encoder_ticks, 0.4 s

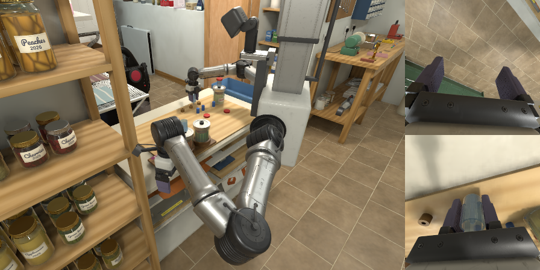R joints 89 59 -97 79 -89 83 -128, 571 -459 53, 0 0 -100, -52 -85 0, 33. L joints 137 95 -111 130 -75 112 -142, 299 449 223, 0 0 -100, 0 -100 0, 94. Torso joints 397. Base. Camera 27 944 756, 27 -79 -56, -95 -32 0
3060,2724,949,2952,1035,2987,587,33,3605,3127,789,3523,1189,3324,436,94,397,0,0,2048

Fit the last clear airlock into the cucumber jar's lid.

3111,2737,973,3031,1046,3055,653,20,3605,3128,790,3522,1189,3326,435,94,397,0,0,2048
